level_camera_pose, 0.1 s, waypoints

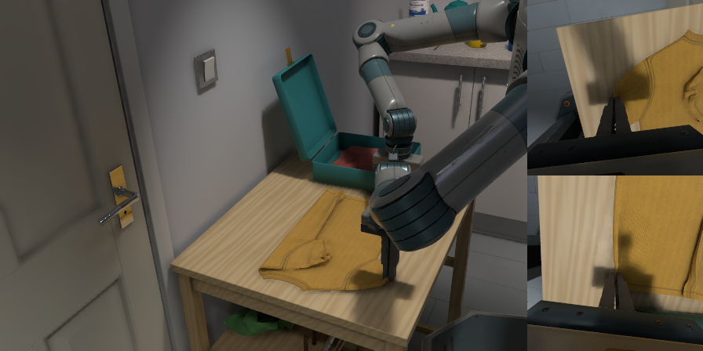R 315 843 1343, 0 100 0, -87 0 50, 4. L 238 843 1049, 0 100 1, -87 0 49, 3. Base. Camera 858, -3 47 88, 100 7 0
R579711586500600500413500550004 L560711512500600501413500549003 B500500500

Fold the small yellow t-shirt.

R577707587505600498413506550004 L557701515500600500413500549004
